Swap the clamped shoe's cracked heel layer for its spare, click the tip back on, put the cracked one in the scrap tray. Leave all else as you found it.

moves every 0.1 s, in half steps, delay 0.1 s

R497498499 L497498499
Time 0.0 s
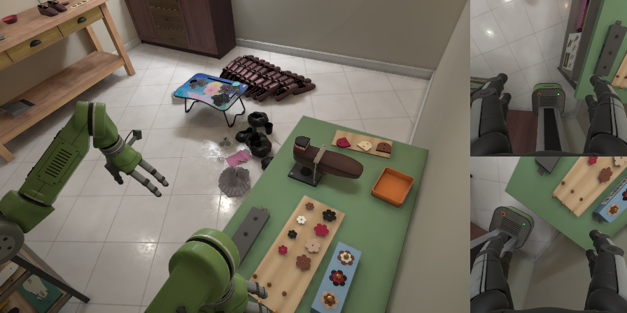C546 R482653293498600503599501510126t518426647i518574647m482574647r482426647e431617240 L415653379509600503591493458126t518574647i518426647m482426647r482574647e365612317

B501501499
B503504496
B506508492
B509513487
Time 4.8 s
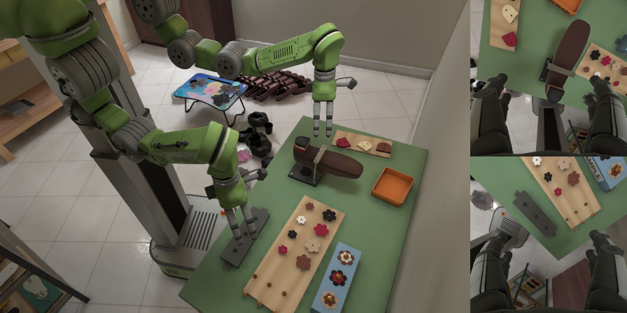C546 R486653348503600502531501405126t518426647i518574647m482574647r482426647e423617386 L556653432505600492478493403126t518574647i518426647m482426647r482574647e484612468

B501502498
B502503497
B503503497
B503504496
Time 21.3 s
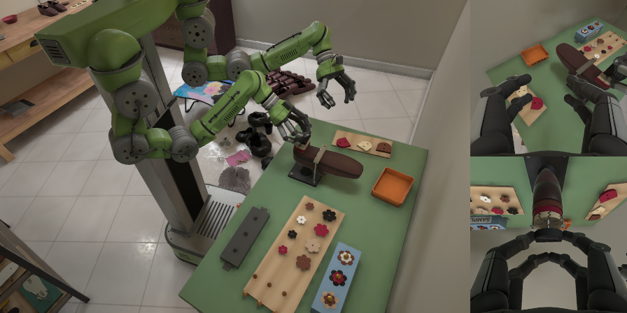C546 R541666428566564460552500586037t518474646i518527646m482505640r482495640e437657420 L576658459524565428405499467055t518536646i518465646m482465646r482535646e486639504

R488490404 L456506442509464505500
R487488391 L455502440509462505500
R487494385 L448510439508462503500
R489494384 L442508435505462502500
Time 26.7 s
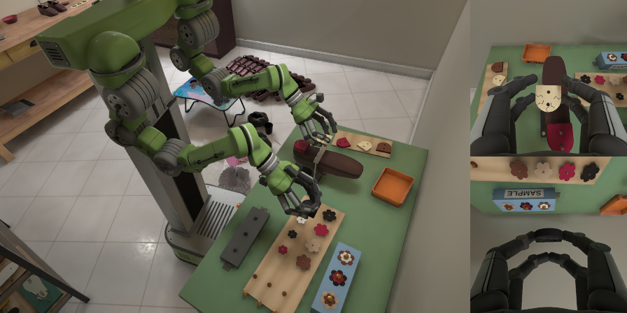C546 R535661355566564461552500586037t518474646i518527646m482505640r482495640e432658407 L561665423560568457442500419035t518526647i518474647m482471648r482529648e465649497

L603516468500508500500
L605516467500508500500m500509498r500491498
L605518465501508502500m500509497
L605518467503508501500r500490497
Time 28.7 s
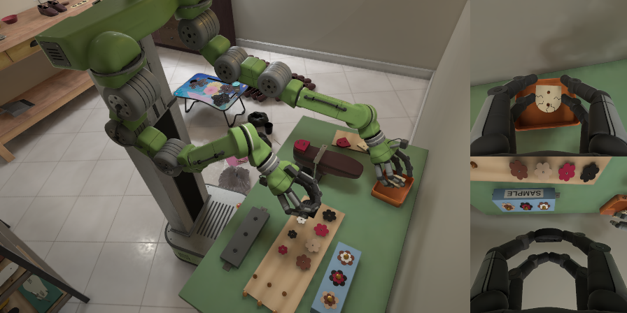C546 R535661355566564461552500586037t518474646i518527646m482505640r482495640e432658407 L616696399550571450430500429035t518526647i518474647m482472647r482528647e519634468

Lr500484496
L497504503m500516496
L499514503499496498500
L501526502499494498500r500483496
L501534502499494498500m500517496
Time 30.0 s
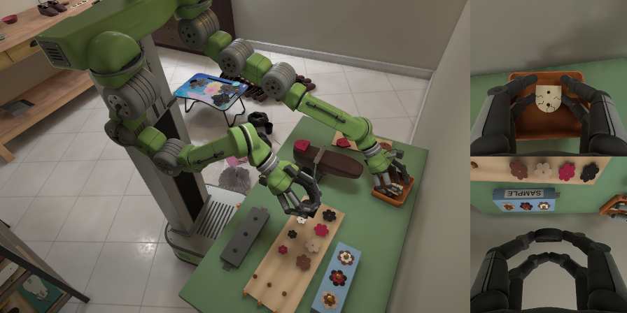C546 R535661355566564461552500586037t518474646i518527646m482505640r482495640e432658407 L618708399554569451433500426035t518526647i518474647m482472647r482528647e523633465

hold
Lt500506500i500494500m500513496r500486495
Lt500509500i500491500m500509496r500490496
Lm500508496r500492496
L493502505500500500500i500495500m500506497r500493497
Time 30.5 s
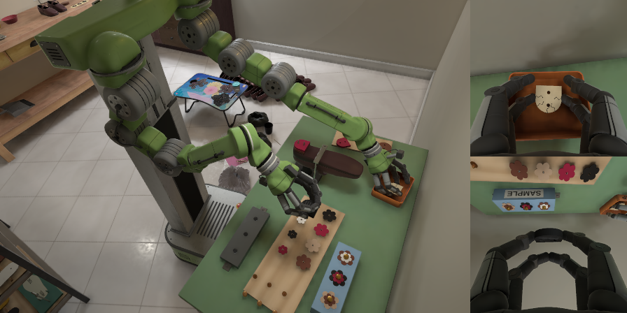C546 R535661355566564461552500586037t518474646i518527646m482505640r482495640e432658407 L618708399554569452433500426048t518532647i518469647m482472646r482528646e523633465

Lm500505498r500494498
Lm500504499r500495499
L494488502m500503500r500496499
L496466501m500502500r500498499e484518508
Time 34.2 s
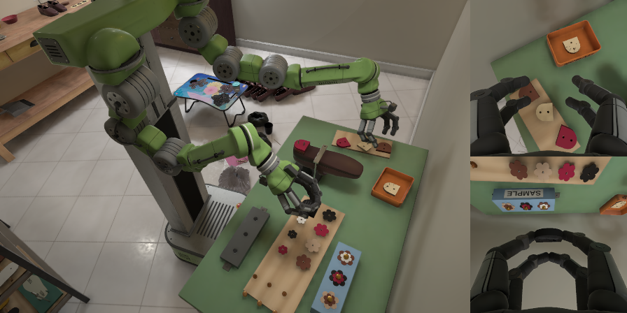C546 R535661356566564461552500586037t519474647i518527646m482505640r482495640e431658407 L612688439529586458410509458063t518543645i518464637m482463637r482536637e520638486

L497498499533598453500t500496493
L498498501533600453500t500498501i500504499m500504499r500496499
L498498501533600453500t500501501i500499500m500500499r500500499
L498498501532600451500t500499500i500501500m500501500r500499500
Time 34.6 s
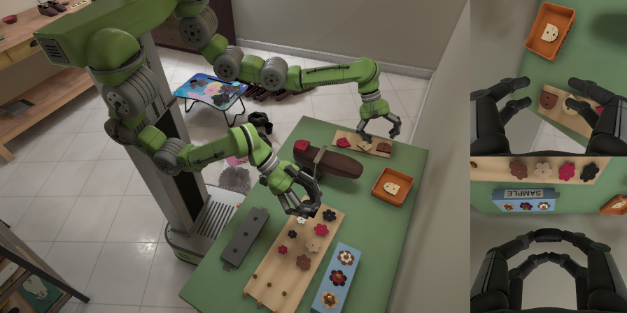C546 R535661355566564461552500586037t518474647i518527646m482505640r482495640e431658407 L612688439528587458413541527055t518536637i518465635m482465635r482535635e520639486

L496498501532600451500t500499497i500498500m500498500r500502500
L496498501532600451500t500499497i500499500
L498498501533598453500
L498498501531598453500
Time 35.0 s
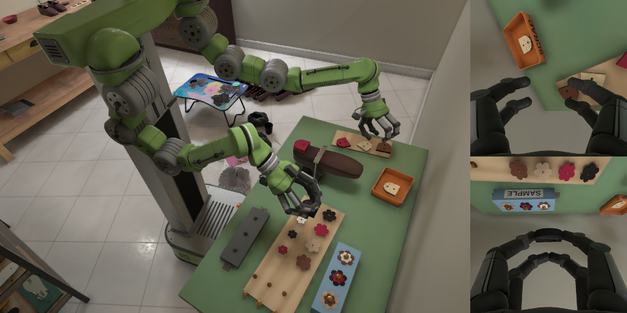C546 R535661355566564461552500586037t519474647i518527646m482505640r482495640e431658407 L612688439528586458470549582054t518535636i518465635m482465635r482535635e520642486

L498498501531598453500
L498500501533598453500
L498496501531596453500
L497496499530590456500
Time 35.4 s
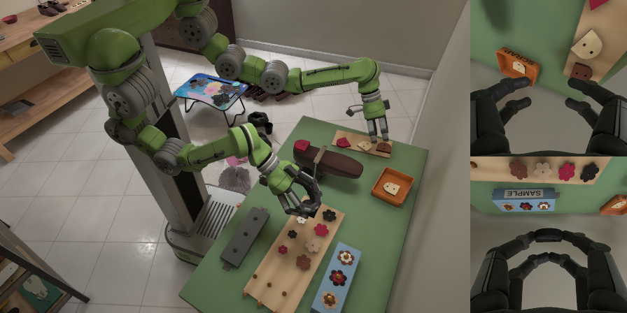C546 R535661355566564461552500586037t518474647i518527646m482505640r482495640e431658407 L612688439528587458545527585055t518536635i518465635m482465635r482535635e521643486

L496508506521568466500
L496524517511536483500
L495544530
L493554537
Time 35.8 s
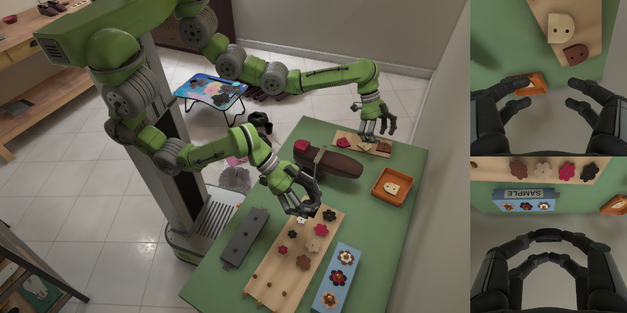C546 R535661355566564461552500586037t519474647i518527646m482505640r482495640e431658407 L612690440528586458583501556055t518536635i518465635m482465635r482535635e520645487

L492558540
L492550535
L494534524
hold
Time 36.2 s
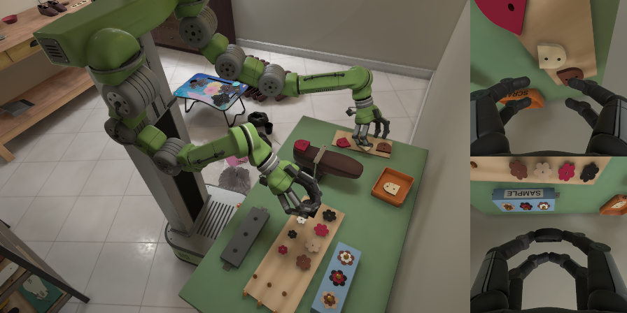C546 R535661356566564461552500586037t519474647i518527646m482505640r482495640e431658407 L611701448527587458583501556055t518536635i518465635m482465635r482535635e518649490

L499502503
L498498501
hold
L497504499
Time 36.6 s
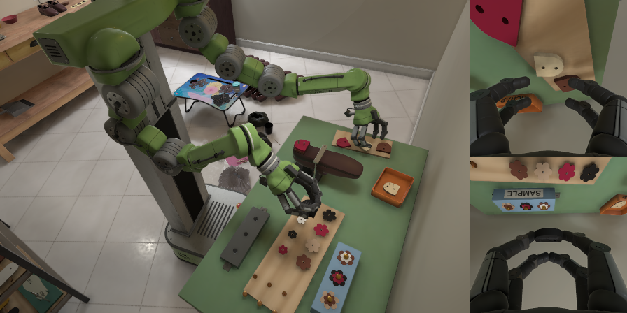C546 R535661355566564461552500586037t519474647i518527646m482505640r482495640e431658407 L611703449528586458583501556055t518536635i518465635m482465635r482535635e518650491

L500516500501502497500
L498526501
L498524501
L498522501
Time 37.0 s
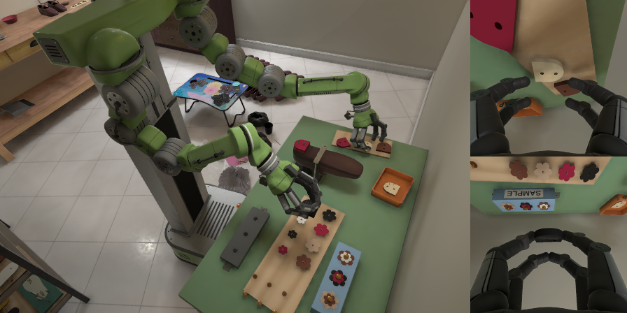C546 R535661355566564461552500586037t519474647i518527646m482505640r482495640e431658407 L611707449528586458583500555055t518536635i518465635m482465635r482535635e518650491

L498516501
L498512501
hold
hold
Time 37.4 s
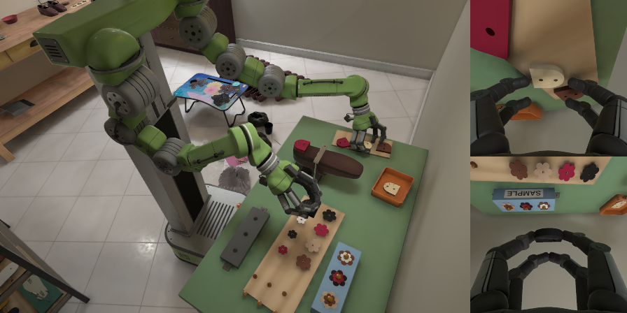C546 R535661355566564461552500586037t519474647i518527646m482505640r482495640e431658407 L611710449529586458583499555055t518535635i518465635m482465635r482535635e518651491

Li500500501
hold
Lt500495496i500505496m500505496r500495496
hold
Li500505497m500505497r500495497
Li500504499m500504499r500496499
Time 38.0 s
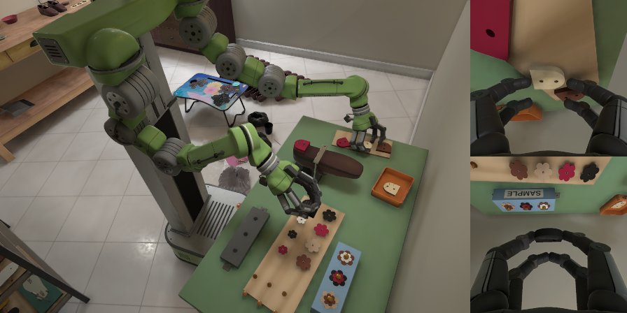C546 R535661355566564461552500586037t518474647i518527646m482505640r482495640e432658407 L611710449528586458583500555047t518532632i518468632m482468632r482532632e518651491

L496498500500500500500i500505500m500504500r500496500
Lt500498500m500504500r500496500
L498498501t500501501i500501500m500501499r500499499
Lt500499500i500503498m500504498r500496498
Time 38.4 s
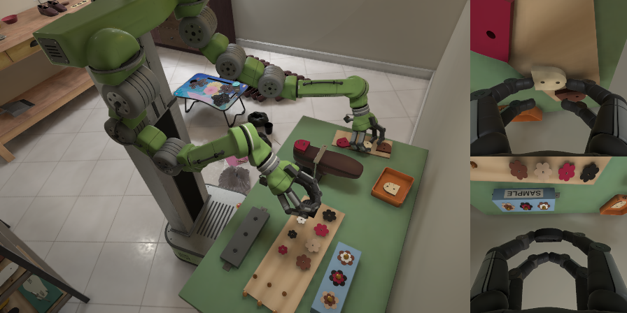C546 R535661355566564461552500586037t519474647i518527646m482505640r482495640e431658407 L611711449528587458583500555043t518531631i518472631m482473631r482527631e518651491

Lt500498500i500505498m500505498r500495498
Lt500497499i500506498
L498494501t500496498m500503499r500497499
L498488501m500502500r500498500
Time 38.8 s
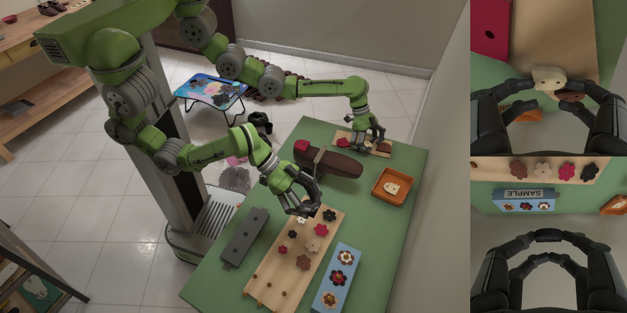C546 R535661355566564461552500586037t518474647i518527646m482505640r482495640e431658407 L611711449528587458583500555042t518531631i518473630m482477629r482523629e518651491

L496474500500498500500
L490462502500492500500r500499500
L484452502500484500500
L475450503500474500500
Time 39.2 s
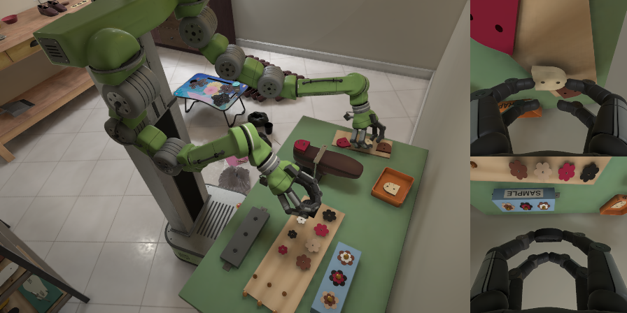C546 R535661355566564461552500586037t519474647i518527646m482505640r482495640e431658407 L611706449529587459582500557041t518530631i518473630m482479629r482521629e517651491

L468448506500466500500
L466450507500462500500
L466448507500462500500e465522494
L466450507498462501500
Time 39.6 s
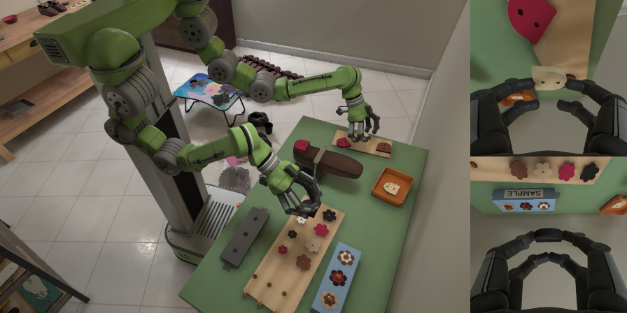C546 R535661355566564461552500586037t519474647i518527646m482505640r482495640e431658407 L605696451538586467567499574041t518530631i518473630m482479629r482521629e508656490

L466450507498462501500
L466448507501462502500
L465448505501462502500
L465450505500462500500
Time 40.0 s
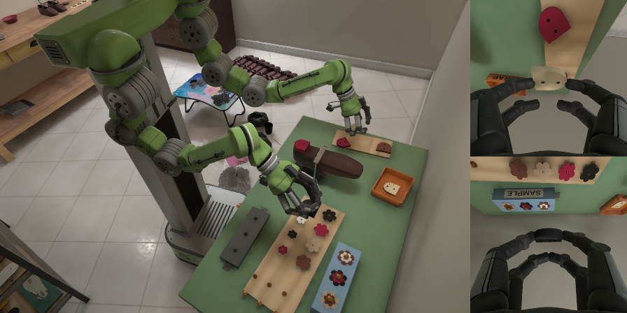C546 R535661355566564461552500586037t519474647i518527646m482505640r482495640e432658407 L599686452545586477545500589041t518530631i518473630m482479629r482521629e502659489

L465452505500462500500
L465452505501460502500
L464456501501460502500
L461466494500462500500
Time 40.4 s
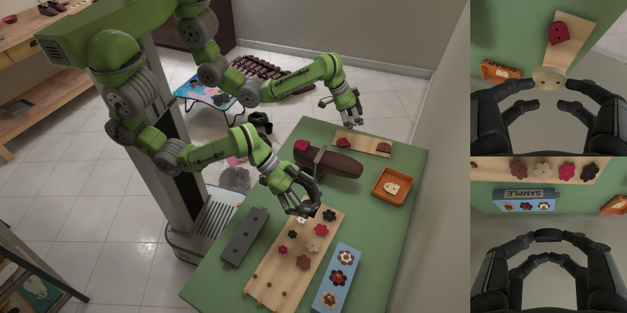C546 R535661355566564461552500586037t519474647i518527646m482505640r482495640e432658407 L592676454550586490519500598041t518530631i518473630m482479629r482521629e498658486

L456478485500462500500
L450488481501462502500
L446492478501462502500
L446494476500462500500
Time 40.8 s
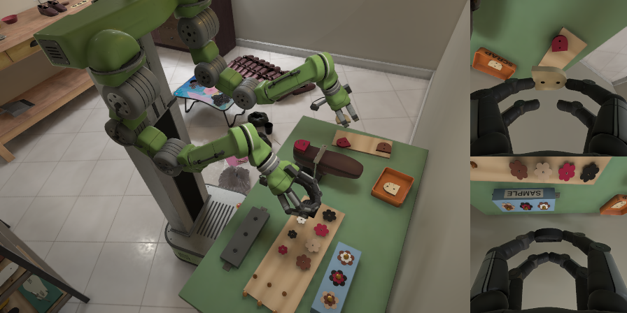C546 R535661355566564461552500586037t519474647i518527646m482505640r482495640e432658407 L583671452550586504492500600041t518530631i518473630m482479629r482521629e494656482

L447494474500462500500
L447494474499460503500
L447494476499460503500
L448494477500462500500
